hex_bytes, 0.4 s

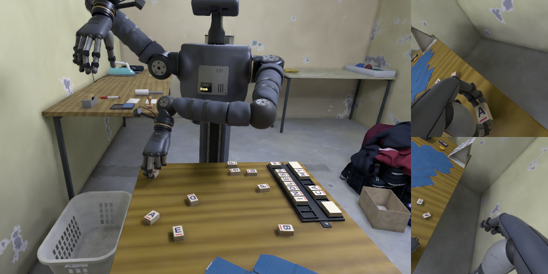R -285 98 749, 0 100 0, -14 0 -99, 96, tips 15 -12 123, 21 106 124, 4 106 125, -13 107 122, -28 104 102. L -159 430 746, 0 100 0, 22 0 98, 32, tips 15 -23 124, 24 -69 126, 6 -70 125, -10 -40 65, -21 -39 58. Base. Camera 465, 1 38 93, 100 -3 0

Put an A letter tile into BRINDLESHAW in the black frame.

8008008008008008000008008008008008008008008008008008008008008008004F69296C880A7FFA85D3D8008008008018117FE8048147FF8018017E180A7F27EE800800800
